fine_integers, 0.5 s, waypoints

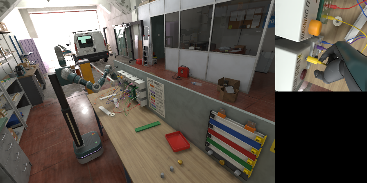R 652 -78 1155, 51 73 -46, 1 -54 -84, 11, tips 15 29 125, 15 66 125, 6 43 73, -10 40 64, -22 39 59. Base. Camera 80 -1814 1763, 40 80 -44, 86 -49 -11
65202,-7847,115452,-20809,3033,-5688,1065,1452,2864,12467,1549,6557,12545,639,4301,7277,-968,4005,6429,-2156,3945,5850,0,0,0

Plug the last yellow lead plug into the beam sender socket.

65203,-7837,115462,-20809,3034,-5688,36,1524,3845,12471,1655,5652,12558,643,4362,7417,-969,4017,6570,-2126,3926,5904,-11,-10,0
